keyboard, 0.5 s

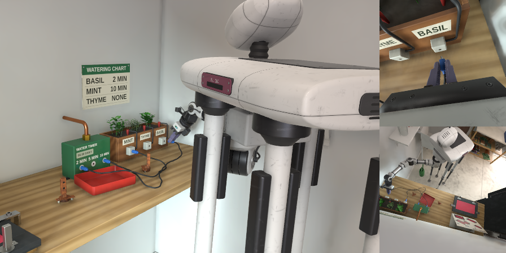R -66 491 1749, -50 80 34, 57 1 82, 13. Base. Camera 554, 1 23 97, 100 -5 0

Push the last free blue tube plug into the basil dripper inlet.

> a17 f5 w11 i1 q1 j1 x13
